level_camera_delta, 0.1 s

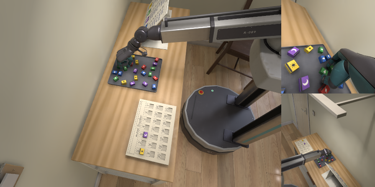R -85 821 646, 0 100 0, -94 0 -33, 12, tips 15 26 122, 15 69 123, 6 37 87, -8 31 78, -18 32 70. Base. Camera 855, 1 87 49, 100 -1 0

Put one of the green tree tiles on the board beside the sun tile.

R500508500500500500496t500505500i500499500m500500499r499500500l501500500 B500500500
